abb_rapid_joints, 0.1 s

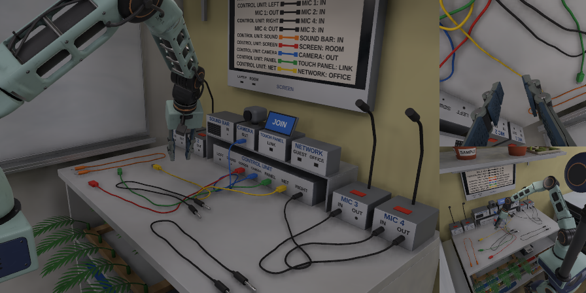R joints 20 49 46 96 -19 31 -42, 589 228 923, 16 43 -89, -92 39 2, 36. Torso joints 369. Base. Camera -4 -707 1309, 59 74 -32, 78 -62 0
MoveAbsJ [19.7,49.4,45.6,95.7,-18.9,31.4,-42.2], vmax, fine, tool0;
g_MoveTo 35.9;
Set_torso [369.2];
Set_base [0.0,0.0,0.0];

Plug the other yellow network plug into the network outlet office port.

MoveAbsJ [17.2,56.9,50.3,88.5,-20.5,35.8,-51.4], vmax, fine, tool0;
Set_base [0.0,-0.1,0.0];
